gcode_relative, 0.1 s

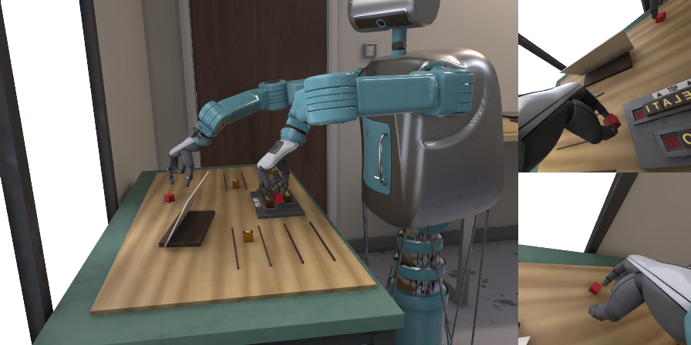R 688 -138 75, 14 17 -98, 76 -64 -1, 27, tips 15 17 124, 15 76 125, 6 44 74. L 431 80 80, -11 -4 -99, -93 -34 12, 9, tips 16 -29 124, 16 -61 125, 7 -45 62. Base. Camera 587 1141 401, -10 -97 -24, -99 12 -4

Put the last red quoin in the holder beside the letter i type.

T1 G91 G1 X7.2 Y-4.2 Z-2.7 A0.5 B-0.3 C-0.8 S27.3
T2 G91 G1 X-10.4 Y-17.6 Z-0.4 A-0.2 B0.3 C-4.0 S0.0
